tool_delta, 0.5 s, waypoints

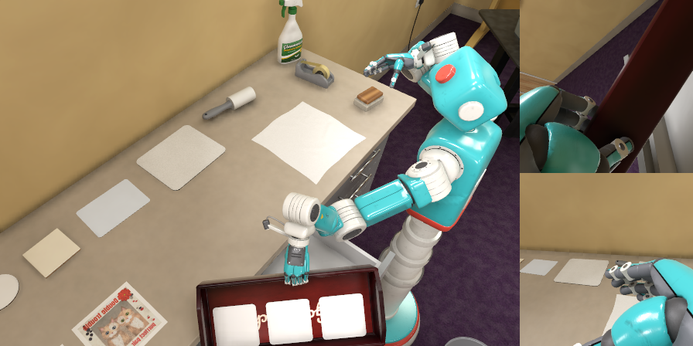R 296 579 800, -63 51 -58, -68 0 73, 63, tips 10 -8 81, 14 69 82, 3 70 83, -8 70 80, -19 69 68. L 69 783 374, 3 100 2, 15 -3 99, 6, tips 12 -22 80, 12 -41 81, 1 -35 83, -8 -35 80, -18 -41 72. Camera 947, 0 76 65, 100 0 0

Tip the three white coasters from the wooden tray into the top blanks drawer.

R500500500500500500500 L506509520470508468494t501471482i501514494m503511493r500504498l500501500
